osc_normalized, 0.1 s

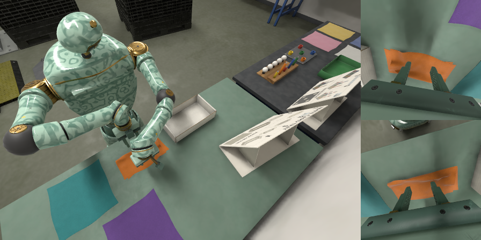R 432 -22 83, 18 -1 -98, 2 100 -1, 49. L 553 -15 82, -18 1 -98, 0 -100 -1, 50. Base. Camera 871 -67 818, -45 35 -82, 61 79 0

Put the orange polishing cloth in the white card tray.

[0.026, 0.002, -0.048, 0.002, -0.007, -0.001, 0.10, -0.025, -0.001, -0.048, -0.005, 0.017, 0.001, 0.09, 0.000, 0.000, 0.000]
